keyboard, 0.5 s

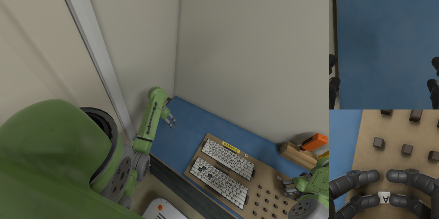R 637 775 97, -8 97 -21, -93 0 37, 7, tips 18 -12 130, 18 11 130, -18 14 131, -18 -14 131. L -6 657 485, 12 98 17, 81 0 -58, 126, tips 18 74 147, 18 -74 147, -18 -74 147, -18 74 147. Base. Camera 791, 0 75 66, 100 0 0

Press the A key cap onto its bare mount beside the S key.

R> d1 r15 x7 thumb 0 3 -1 index 0 -4 -1 middle 0 -4 -2 ring 0 4 -2
